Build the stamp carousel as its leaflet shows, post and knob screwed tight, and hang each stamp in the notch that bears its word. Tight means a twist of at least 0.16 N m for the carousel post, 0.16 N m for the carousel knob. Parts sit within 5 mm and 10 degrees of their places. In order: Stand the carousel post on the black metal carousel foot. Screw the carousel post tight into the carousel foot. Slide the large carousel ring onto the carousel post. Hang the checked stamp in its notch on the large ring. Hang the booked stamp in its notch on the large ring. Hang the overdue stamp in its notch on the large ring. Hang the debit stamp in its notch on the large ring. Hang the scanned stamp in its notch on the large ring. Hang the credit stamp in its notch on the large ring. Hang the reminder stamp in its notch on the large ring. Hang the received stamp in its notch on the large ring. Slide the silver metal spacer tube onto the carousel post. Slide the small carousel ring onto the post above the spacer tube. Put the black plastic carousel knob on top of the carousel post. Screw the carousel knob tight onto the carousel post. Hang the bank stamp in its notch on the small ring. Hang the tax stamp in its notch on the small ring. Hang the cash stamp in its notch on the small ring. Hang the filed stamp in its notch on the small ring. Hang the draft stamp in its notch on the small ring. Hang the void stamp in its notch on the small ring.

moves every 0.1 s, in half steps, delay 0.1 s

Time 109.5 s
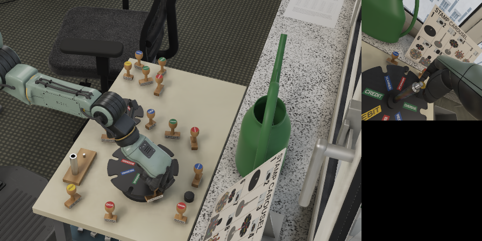C545 R498806495500600500588500452012t519535649i521578650m508554575r487551568e392750543

R506470502t500497500i500503500
R515476507t500493500i499506500m500499506r500498505
R536484526500498500500t500491500i499509500m500498509r500497508
R553490549500496500500t500492500m500499510r500497508
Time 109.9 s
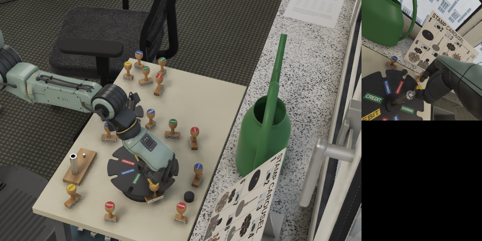C545 R500800496500600500588500452018t519531649i520582650m508553579r487550571e395749543

R550492575500492500500m499500507r500499506
R534494596500490500500m499500505r500500504
R515494604500488500500m500500503
R503496606501486498500
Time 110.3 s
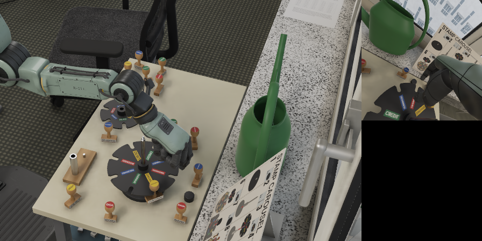C545 R510798514500600499591500458026t519525649i520588650m508552588r487548579e398748548

R496496606501486498500r500500501
R490500607502488501500
R486500606502488501500
R481500605502486501500
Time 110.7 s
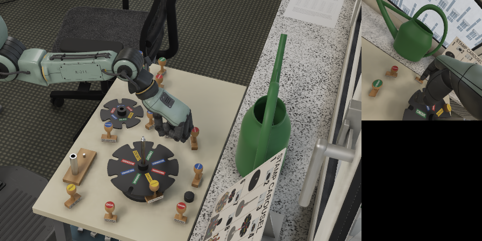C545 R509798538500600499594500467027t519524649i520588650m508552589r487548580e393750554

R481500605503486500500
R481502605503488500500
R481502602500488500500
R481504605500486500500
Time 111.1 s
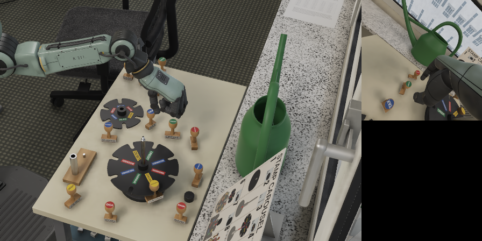C545 R505798562501600500597499476027t519524649i520588650m508552589r487548580e388752559

R483506606502486501500
R483506606502486501500
R484508604503488500500
R487510604503488500500
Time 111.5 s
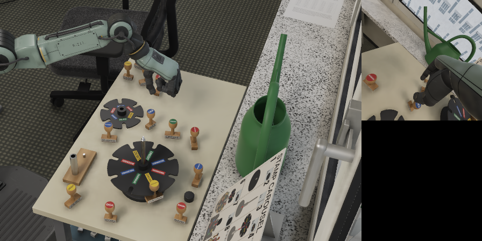C545 R501799585500600499599500487027t519524649i520588650m508552589r487548580e387752564

R490514604502488501500
R491516599502492501500
R493516581
R496514558503498500500
